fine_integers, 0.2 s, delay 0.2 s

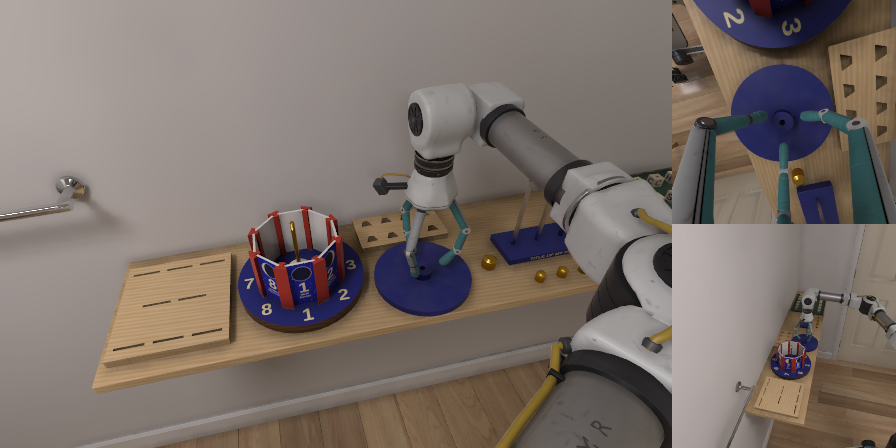R 586 -533 48, 0 0 -100, 65 -76 0, 57, tips 0 -35 199, 30 18 199, -30 17 199. Base. Camera 101 -262 592, 75 -17 -64, -27 -96 -7
58643,-53338,4753,29425,10884,24,5683,0,-3500,19935,2989,1795,19931,-3009,1704,19942,0,0,0

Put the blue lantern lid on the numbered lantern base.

58476,-53182,3082,29427,10885,25,4597,0,-2871,19937,2589,1495,19931,-2609,1504,19942,3,-11,2
